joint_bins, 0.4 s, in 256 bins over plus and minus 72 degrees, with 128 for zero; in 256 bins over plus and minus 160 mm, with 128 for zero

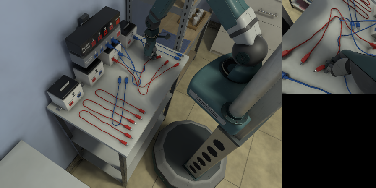R joints -10 48 110 23 -85, 487 40 12, 4 -60 -80, -6 80 -60, 0, tips 33 67 107, 20 43 117, 5 40 64. Torso joints 714. Base. Camera -109 656 841, 42 -38 -82, -61 -79 5

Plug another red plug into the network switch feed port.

128 128 128 128 128 0 139 116 135 128 130 129 128 128 128 128 128 128 128
